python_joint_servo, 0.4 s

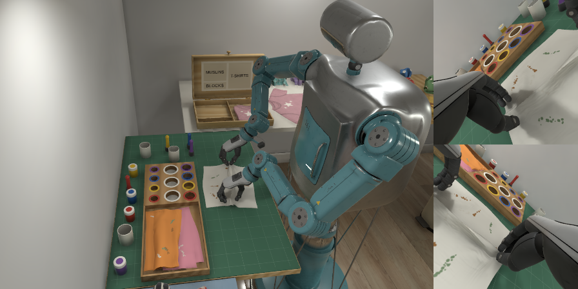R joints 45 65 -95 128 -5 -65 97, 338 -258 802, 3 0 -100, 100 -5 3, 1, tips 15 41 123, 21 56 124, 4 57 124. L joints 35 4 -80 94 -6 -85 76, 368 -65 784, 1 0 -100, -99 11 -1, 31, tips 15 -24 125, 21 -70 125, 4 -70 125. Torso joints 344. Base. Camera 598 814 1696, -15 -80 -59, -99 15 4
right.servo_j([0.780, 1.141, -1.660, 2.242, -0.080, -1.134, 1.689])
right.gripper.move(0.001)
right.move_thumb(0.015, 0.041, 0.123)
right.move_index(0.021, 0.056, 0.124)
right.move_middle(0.004, 0.057, 0.124)
left.servo_j([0.614, 0.078, -1.404, 1.639, -0.109, -1.477, 1.318])
left.gripper.move(0.031)
left.move_thumb(0.015, -0.024, 0.125)
left.move_index(0.021, -0.070, 0.125)
left.move_middle(0.004, -0.070, 0.125)
torso.move(0.344)
base.move(0.000, 0.000, 0.000)

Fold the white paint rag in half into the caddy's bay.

right.gripper.move(0.000)
right.move_thumb(0.016, 0.044, 0.122)
right.move_index(0.020, 0.052, 0.123)
right.move_middle(0.004, 0.056, 0.124)
left.servo_j([0.611, 0.078, -1.405, 1.630, -0.112, -1.465, 1.320])
left.move_index(0.021, -0.069, 0.126)
